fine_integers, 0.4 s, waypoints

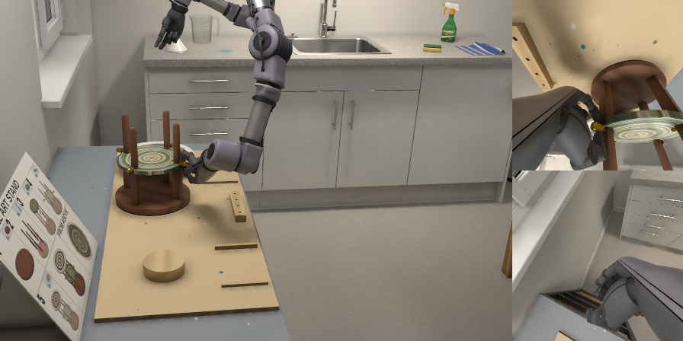R 430 -187 1144, 22 73 -65, 34 -68 -65, 27, tips 16 26 124, 22 68 126, 5 67 125, -11 40 66, -27 38 59. L 135 465 949, 82 -56 6, 17 36 92, 8, tips 15 -30 108, 22 -62 108, 5 -44 65, -12 -41 58, -27 -39 53. Base. Camera -372 2028 1629, 17 -90 -39, -98 -20 3
42989,-18682,114369,-23016,-2940,-4330,2656,1553,2590,12403,2231,6764,12553,500,6730,12546,-1130,3992,6565,-2704,3753,5908,13497,46495,94938,11784,9672,4542,795,1483,-3029,10798,2230,-6213,10795,500,-4436,6457,-1153,-4065,5758,-2745,-3892,5279,0,0,0

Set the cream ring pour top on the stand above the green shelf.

42988,-18682,114368,-23015,-2940,-4331,2677,1541,2533,12453,2274,6764,12552,500,6775,12548,-1138,3991,6574,-2737,3765,5875,12307,46683,94943,11780,9670,4543,1034,1574,-2835,10801,2234,-6459,10919,500,-4334,7181,-1149,-3955,6506,-2745,-3792,5779,-16,18,1
